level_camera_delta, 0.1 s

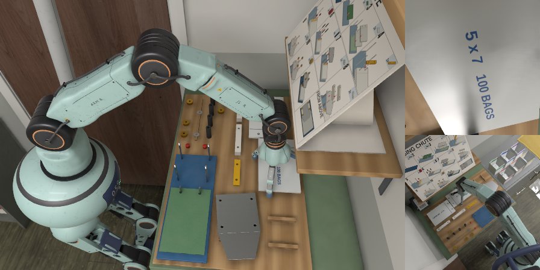R 175 907 607, 9 100 -1, 65 -7 -75, 142, tips 0 -87 144, 74 43 144, -74 43 145. Base. Camera 932, -5 76 65, 100 6 0

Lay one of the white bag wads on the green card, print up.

R493499501500491503500t500504501i494497503m507496503 B500500500
